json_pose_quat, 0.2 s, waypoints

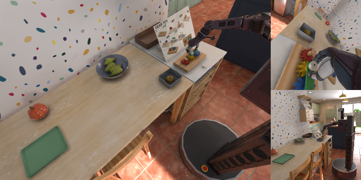R 566 -165 99, 0 0 -100, 29 96 0, 32, tips 13 17 104, 20 62 105, 5 61 105, -8 34 55, -18 33 50. Base. Camera 54 601 809, 54 -24 -81, -54 -83 -11
{"arm": {"position": [0.566, -0.165, 0.099], "rotation": [0.000, -0.145, -0.989, 0.001], "gripper": 0.032, "thumb": [0.013, 0.017, 0.104], "index": [0.020, 0.062, 0.105], "middle": [0.005, 0.061, 0.105], "ring": [-0.008, 0.034, 0.055], "little": [-0.018, 0.033, 0.050]}, "base": [0.000, 0.000, 0.000]}

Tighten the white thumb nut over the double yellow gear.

{"arm": {"position": [0.565, -0.163, 0.099], "rotation": [-0.001, 0.012, -1.000, -0.004], "gripper": 0.023, "thumb": [0.013, 0.022, 0.104], "index": [0.020, 0.058, 0.105], "middle": [0.005, 0.057, 0.105], "ring": [-0.008, 0.033, 0.054]}}
